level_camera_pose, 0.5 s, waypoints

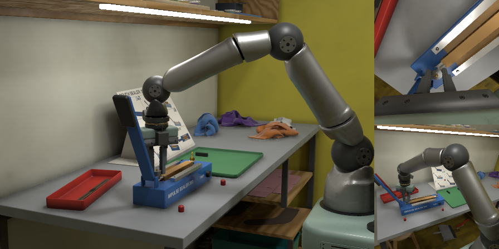R -82 357 1359, 0 100 0, 88 0 47, 23. Camera 452, 0 17 99, 100 -1 0
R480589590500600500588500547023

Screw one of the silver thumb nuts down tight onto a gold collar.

R480590590500600500600500492033
